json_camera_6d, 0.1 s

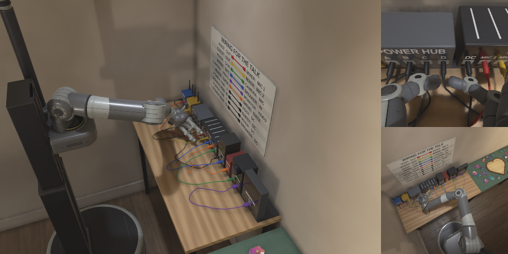R 15 -13 2093, 69 37 62, 31 62 -72, 12, tips 0 -19 158, 30 119 162, 0 17 160, -30 125 157. Base. Camera 1382, -1 -77 -64
{"arm": {"position": [0.015, -0.013, 2.093], "rotation": [0.650, -0.690, -0.319, 0.311, 0.624, -0.717], "gripper": 0.012, "thumb": [0.000, -0.019, 0.158], "index": [0.030, 0.119, 0.162], "middle": [0.000, 0.017, 0.160], "ring": [-0.030, 0.125, 0.157]}, "base": [0.000, 0.000, 0.000]}

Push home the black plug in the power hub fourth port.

{"arm": {"position": [0.011, -0.028, 2.079], "rotation": [0.650, -0.690, -0.318, 0.309, 0.623, -0.718], "gripper": 0.013, "thumb": [0.000, -0.019, 0.158], "index": [0.030, 0.122, 0.159], "middle": [0.000, 0.017, 0.160], "ring": [-0.030, 0.125, 0.156]}, "base": [0.000, 0.000, 0.000]}
